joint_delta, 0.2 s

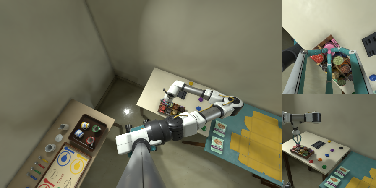R joints 45 89 -72 129 -109 69 -33, 272 -340 87, 1 0 -100, -25 -97 0, 8, tips 0 -9 198, 10 7 197, -8 6 197. Torso joints 443. Base. Camera 27 -19 1142, 35 -9 -93, -25 -97 0

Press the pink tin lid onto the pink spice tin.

R496500497496499495497492t500501500i498499500m502499500 T499 B500500500
